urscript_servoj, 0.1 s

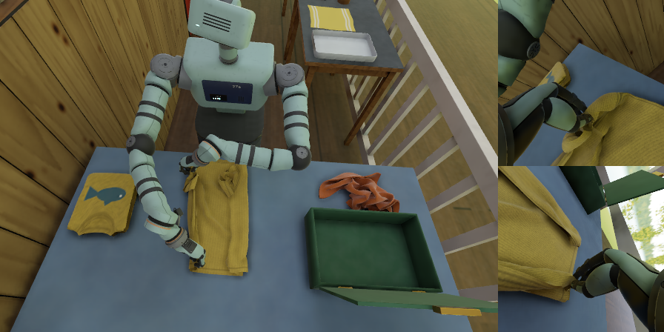R joints 81 27 -45 50 93 -64 -29, 716 -52 845, 27 -5 -96, 35 94 5, 0, tips 13 35 103, 18 47 105, 3 45 104. L joints 85 27 -68 107 90 -70 28, 390 -122 859, 0 0 -100, -5 100 0, 0, tips 14 -35 103, 18 -48 105, 4 -47 104. Torso joints 170. Base. Camera 875 85 1697, -53 2 -85, -5 100 5
servoj([1.4148, 0.4637, -0.7900, 0.8709, 1.6312, -1.1241, -0.5024]) # right
rq_move(255) # right
set_thumb([0.013, 0.035, 0.103]) # right
set_index([0.018, 0.047, 0.105]) # right
set_middle([0.003, 0.045, 0.104]) # right
servoj([1.4803, 0.4669, -1.1825, 1.8655, 1.5787, -1.2160, 0.4859]) # left
rq_move(255) # left
set_thumb([0.014, -0.035, 0.103]) # left
set_index([0.018, -0.048, 0.105]) # left
set_middle([0.004, -0.047, 0.104]) # left
set_torso([0.170])
set_base([0.000, 0.000, 0.0000])

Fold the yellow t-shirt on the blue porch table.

set_thumb([0.013, 0.040, 0.101]) # right
set_index([0.017, 0.043, 0.103]) # right
servoj([1.4563, 0.4383, -1.1987, 1.8384, 1.5380, -1.1989, 0.4740]) # left
set_thumb([0.015, -0.049, 0.097]) # left
set_index([0.017, -0.036, 0.100]) # left
set_middle([0.004, -0.043, 0.102]) # left
set_base([0.000, 0.000, -0.0001])
